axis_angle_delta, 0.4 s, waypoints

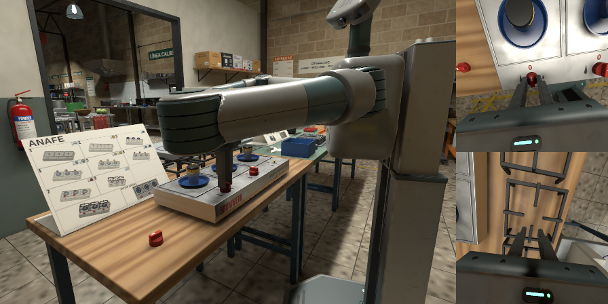R 727 -250 112, 1 0 -100, 98 -22 1, 31. L 435 227 101, 0 0 -100, -26 -97 0, 26. Base. Camera 166 920 375, 34 -91 -23, -94 -34 -3

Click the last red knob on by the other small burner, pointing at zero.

right position: 0.0 0.0 0.0
left position: 0.0 0.1 0.9; rotation: 0.12 0.28 0.95 0.5; gripper: 3.1
base: 0.0 0.0 0.0
